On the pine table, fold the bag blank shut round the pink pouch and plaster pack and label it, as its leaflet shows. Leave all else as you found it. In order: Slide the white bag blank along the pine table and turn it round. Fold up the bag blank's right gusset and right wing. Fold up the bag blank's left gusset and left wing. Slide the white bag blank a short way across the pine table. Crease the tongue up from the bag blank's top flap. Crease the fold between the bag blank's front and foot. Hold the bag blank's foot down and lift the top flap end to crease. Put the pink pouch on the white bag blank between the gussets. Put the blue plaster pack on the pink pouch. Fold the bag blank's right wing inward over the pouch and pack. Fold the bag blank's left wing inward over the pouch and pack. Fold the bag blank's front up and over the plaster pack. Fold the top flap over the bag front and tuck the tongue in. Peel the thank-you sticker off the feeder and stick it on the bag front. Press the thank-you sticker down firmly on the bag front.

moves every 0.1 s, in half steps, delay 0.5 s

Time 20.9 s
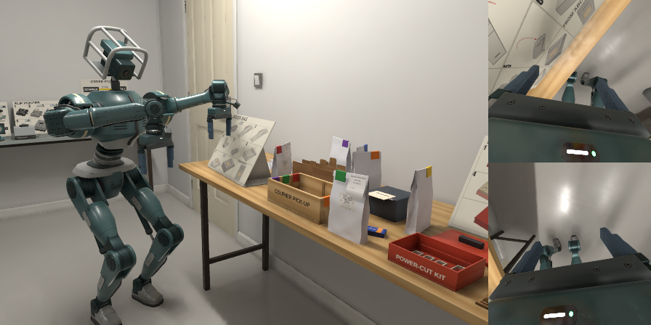C513 R424581561500600499441500419110e352536542 L473566649500600500441500419110e468521723

hold
E508501
E528503
E558505
E590508
E618511
E640513
E651515
E653515
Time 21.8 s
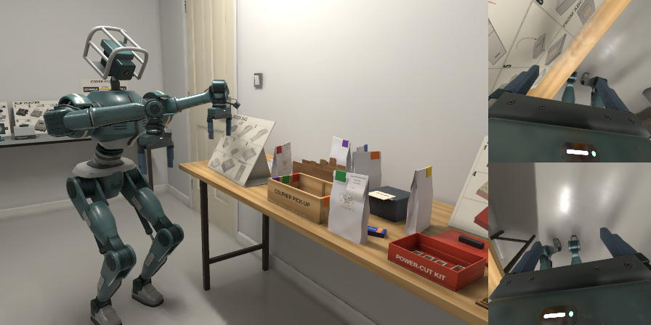C513 R424581561500600499441500419110e352536542 L473566649500600500441500419110e468521723

E646514
E629512
E602509
E570506
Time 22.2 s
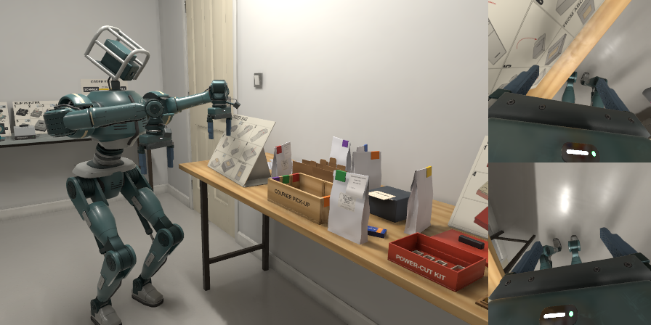C513 R424581561500600499441500419110e352536542 L473566649500600500441500419110e468521723

hold
hold
hold
hold
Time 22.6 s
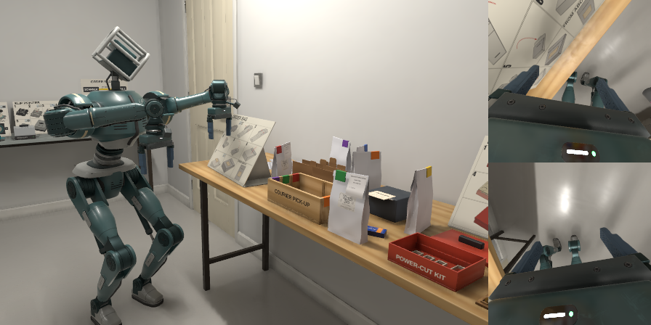C513 R424581561500600499441500419110e352536542 L473566649500600500441500419110e468521723

hold
hold
hold
E494501
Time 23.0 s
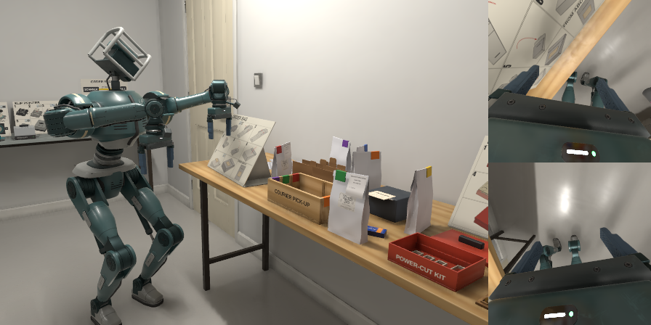C513 R424581561500600499441500419110e352536542 L473566649500600500441500419110e468521723

E474501
E443501
E410501
E381502
E363502
E357502
E365502
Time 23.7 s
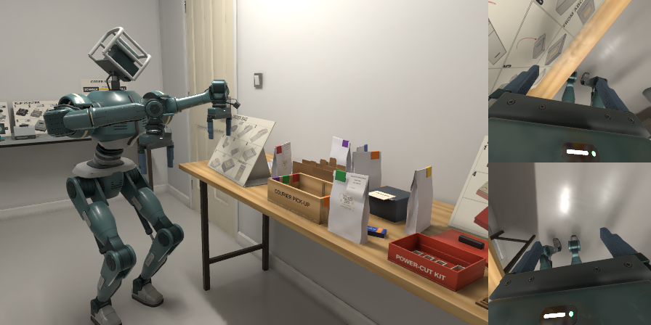C513 R424581561500600499441500419110e352536542 L473566649500600500441500419110e468521723

E384502
E414502
E450501
hold
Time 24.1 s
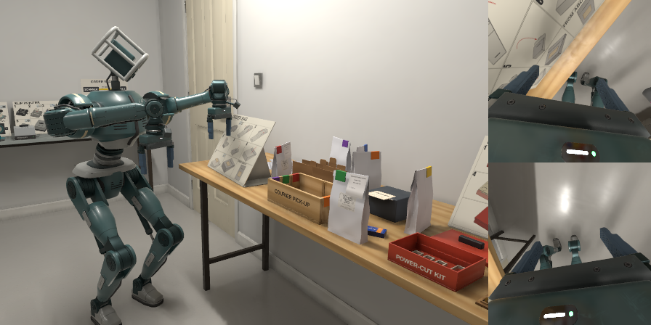C513 R424581561500600499441500419110e352536542 L473566649500600500441500419110e468521723

hold
hold
hold
hold
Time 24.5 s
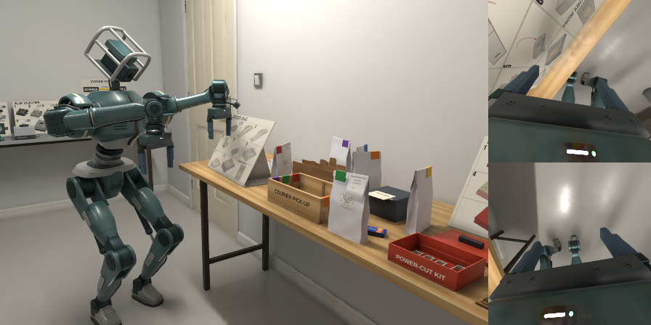C513 R424581561500600499441500419110e352536542 L473566649500600500441500419110e468521723

hold
B499500500
B494504498
B486509494
B475516490
B466521487
B459526484
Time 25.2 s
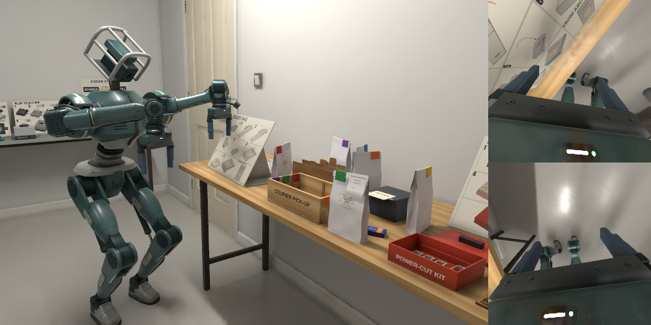C513 R424581561500600499441500419110e352536542 L473566649500600500441500419110e468521723

B452530481
B448532480
B446534479
B446535479
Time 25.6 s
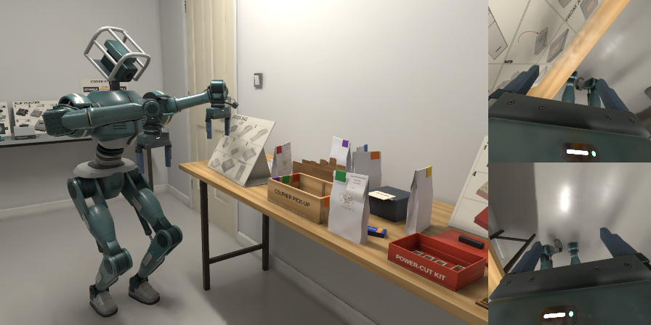C513 R418581568500600500440500420110e344536553 L470566654500600500440500420110e465521730

B446535479
B449532480
B455529482
B460525484
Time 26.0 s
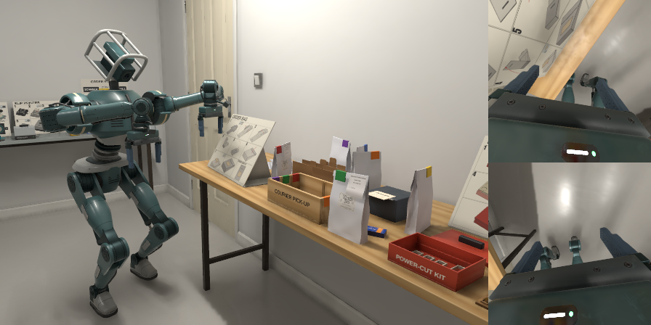C513 R401581590500600499435500424110e328536578 L458566673500600500434500424110e459521748

B467520487
B476515491
B485510494
hold
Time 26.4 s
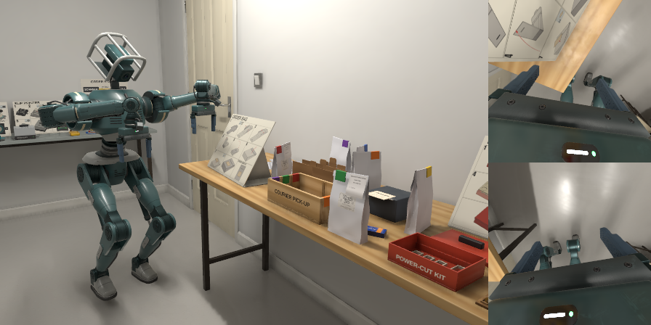C513 R386581612500600499430500429110e312536605 L448565692500600500430500429110e454521766

B498503499
B497507498
B494513495
B491518493
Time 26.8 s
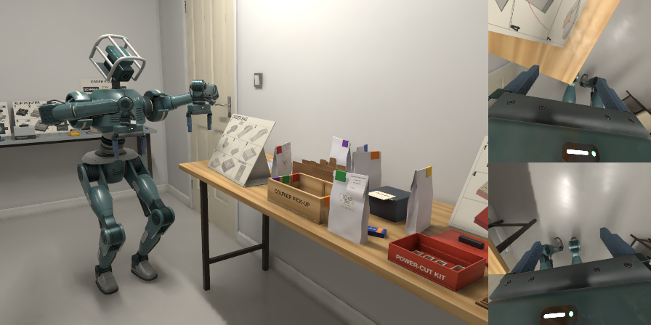C513 R380580623500600499428500431110e306536618 L444565701500600500428500431110e452521775

B489523492
B487527490
B486530489
B484533488
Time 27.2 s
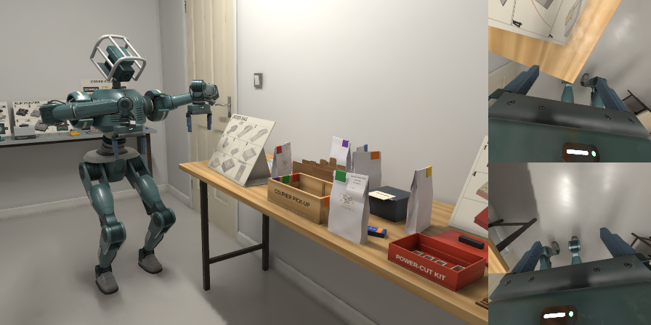C513 R380581625500600500427500431110e306536622 L445566702500600500427500431110e453521777

B483535488
B483536487
B483537486
B483536487
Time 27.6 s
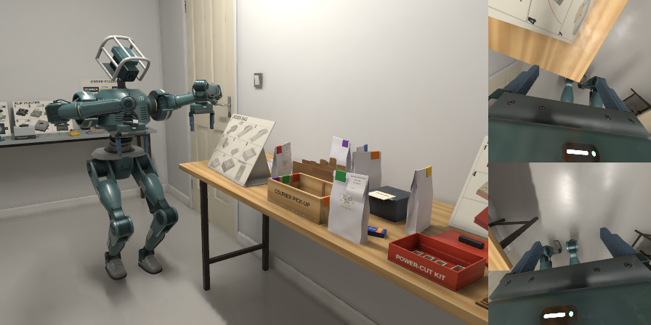C513 R381581637500600499425500434110e307536634 L448566711500600500425500434110e459521785

B483535487
B484534488
B485532488
B487528489
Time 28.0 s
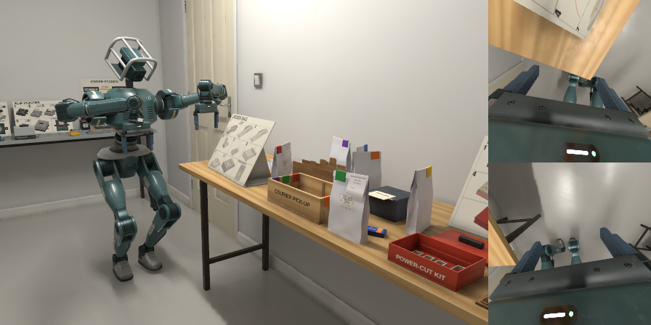C513 R383581651500600499423500437110e309536651 L453566723500600500423500437110e467521796

B489524491
B490521493
B492516495
B495511496
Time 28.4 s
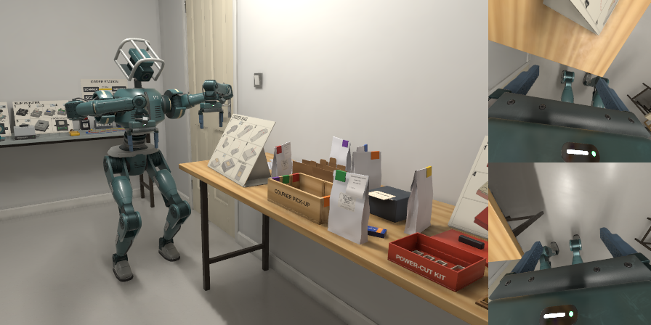C513 R386581664500600499420500440110e311536667 L458566734500600500420500440110e475521806

B498505498
hold
hold
hold
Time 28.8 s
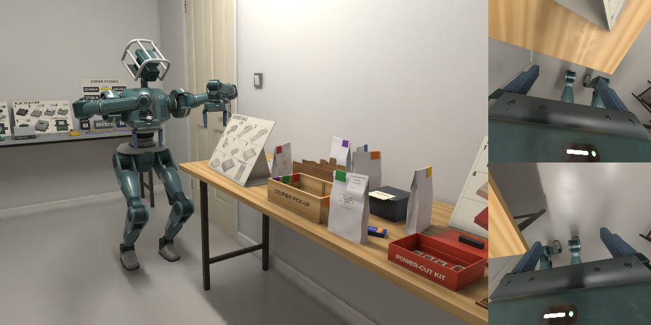C513 R387581673500600499419499441110e313536677 L462566740500600500419500441110e480521812

hold
R498500514505502493485 L522508495496498498496
R495502529510502487471 L545518489492496493487
R494506533510502484500 L568528486488494489500
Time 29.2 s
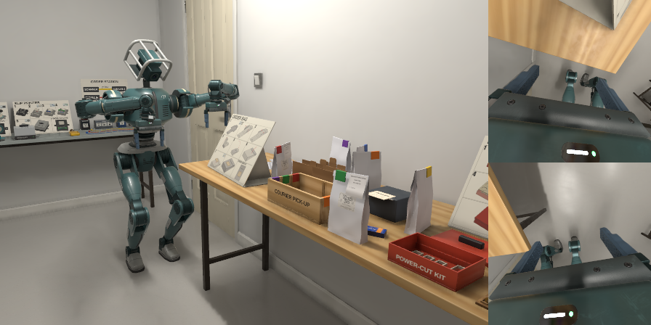C513 R388581673500600499419500442110e313536679 L462566741500600500419500442110e480521813

R495508532512502483468 L585536481484492487487
R495512532513502484500 L593538479482490487500
R495514532512502483472 L599540479482490487490
R495514532510504484500 L601540478483490485500
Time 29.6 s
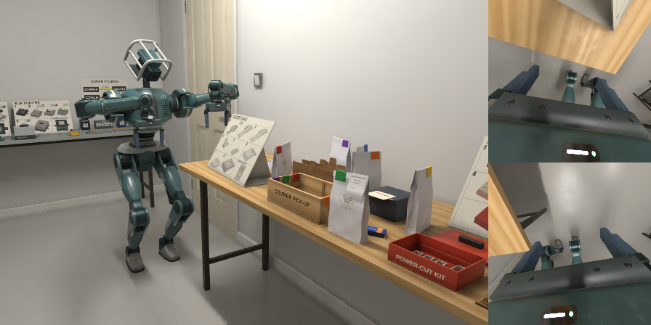C513 R387581675503600502418504442102e310537678 L465567740501600498419500441105e481522814

R497512531512504486474 L601540478483490483491
R497510531513502484500 L601540478482490484500
R495510532512502483479 L599540477482490484493e502518499
R493508539512502480500 L602540477483490483500e501518492
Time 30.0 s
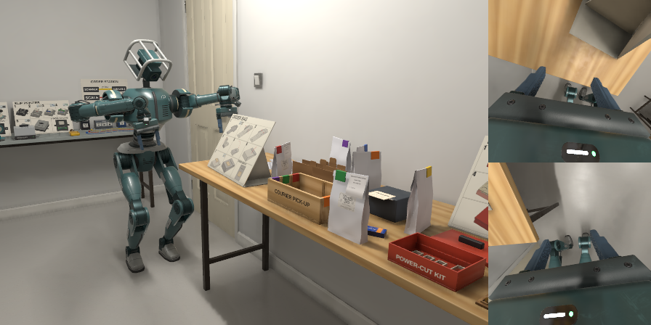C513 R386583683516598510419519444066e302541679 L484574736511599487423500436083e482527818

R494504543514504479482 L598538478483490483500e500520487
R492504547515504477500 L599540477482490481500e499524483
R493504549517502476486 L599540477485490481500e499528470
R494510546517502473500 L594536476486492483500e497524464
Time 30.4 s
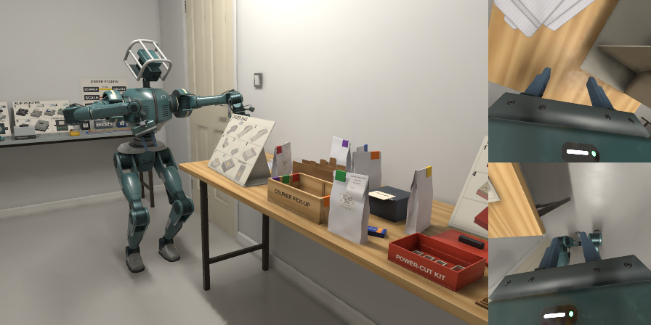C513 R385586690528594518421533449031e294545681 L506583731523594476428500430066e483532818

R493520542516504475500 L583534479486492483497
R494524533515504477500 L563524485489494486500
R496524524511504481500 L541516490492496491500
R499516511505502491500 L521508494
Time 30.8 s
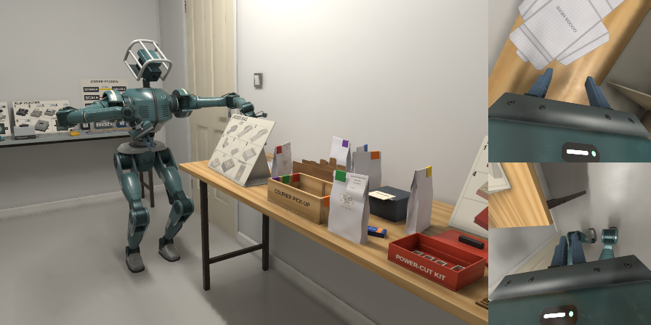C513 R384587700544586526427551455003e284548685 L528592726537587467434500425063e483537814

R500506503 L507502497
hold
R498502501500500500500
hold
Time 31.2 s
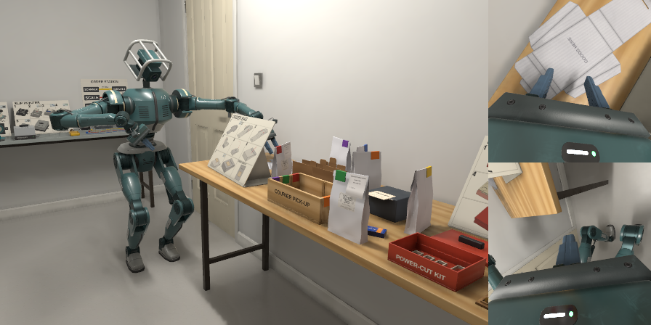C513 R383592708560572534438569464000e274551690 L545599723548579462438500422060e481542807

R500500500
hold
hold
L500514490
